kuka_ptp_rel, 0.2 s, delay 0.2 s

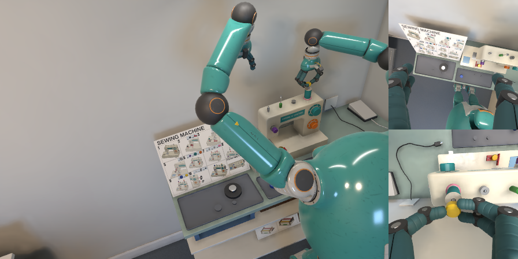R joints 107 54 -71 77 102 -102 -41, 533 -174 345, 0 -1 -100, 0 100 -1, 15, tips 0 -18 129, 12 13 131, -12 14 131. L joints 150 70 -91 83 -62 110 -36, 423 230 601, 27 6 -96, 14 -99 -2, 126, tips 0 75 145, 12 -74 147, -12 -74 147. Torso joints 472. Base. Camera -406 562 1136, 75 -12 -65, -30 -94 -17

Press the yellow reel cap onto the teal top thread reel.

R: PTP_REL {A1 -0.44, A2 0.17, A3 -0.01, A4 0.58, A5 -0.17, A6 0.39, A7 0.23}
R: GRIP(0.1)
